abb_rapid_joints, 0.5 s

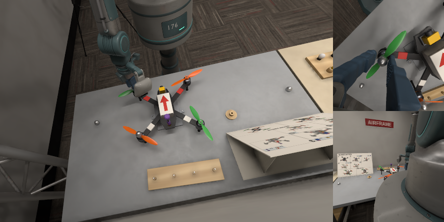R joints 43 48 115 -1 16 29, 384 -329 113, 1 -1 -100, 95 33 0, 31. Torso joints 339. Base. Camera 846 -328 684, -45 10 -89, 45 89 -12
MoveAbsJ [42.8,47.6,115.1,-0.8,16.2,28.9], vmax, fine, tool0;
g_MoveTo 31.4;
Set_torso [338.5];
Set_base [0.0,0.0,0.0];

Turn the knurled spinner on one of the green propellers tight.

MoveAbsJ [43.6,46.9,117.3,1.1,15.0,-41.6], vmax, fine, tool0;
